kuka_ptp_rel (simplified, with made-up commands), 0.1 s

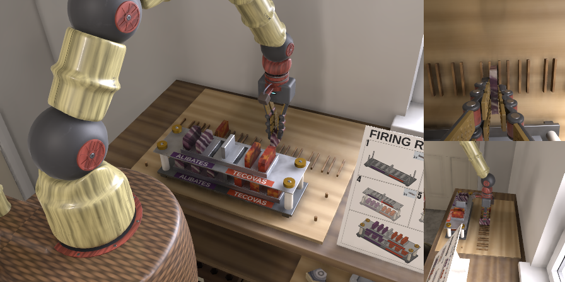R joints 14 35 35 76 0 33 -12, 638 -150 93, 0 0 -100, -3 -100 0, 9. Torso joints 324. Base. Camera -388 -516 956, 67 38 -63, 44 -90 -8

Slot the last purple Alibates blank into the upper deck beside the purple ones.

PTP_REL {A1 -0.31, A2 -2.84, A3 -0.04, A4 2.04, A5 0.00, A6 0.86, A7 0.31}
GRIP(0.4)
